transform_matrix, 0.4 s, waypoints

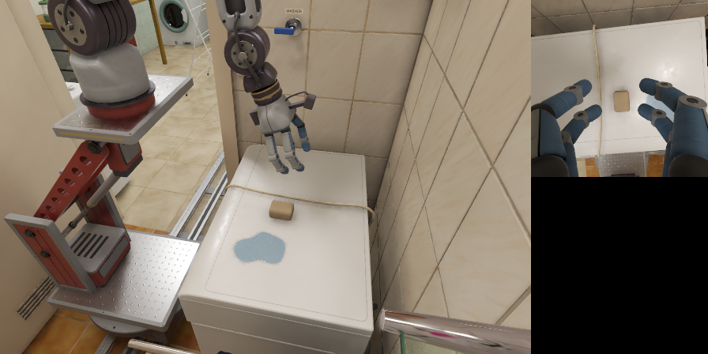R 627 -66 989, 39 -1 -92, -7 -100 -2, 57, tips 18 -41 146, 18 32 146, -18 32 146, -18 -32 146. Camera 692 -636 1397, -18 76 -63, 98 21 -2
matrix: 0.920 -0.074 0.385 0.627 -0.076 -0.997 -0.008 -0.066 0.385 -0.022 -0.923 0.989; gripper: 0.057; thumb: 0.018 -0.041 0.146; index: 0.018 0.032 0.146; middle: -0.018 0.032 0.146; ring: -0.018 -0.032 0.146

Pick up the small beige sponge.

matrix: 0.956 -0.020 0.292 0.571 -0.019 -1.000 -0.006 -0.071 0.292 0.000 -0.956 0.925; gripper: 0.065; index: 0.018 0.040 0.146; middle: -0.018 0.040 0.146; ring: -0.018 -0.040 0.146
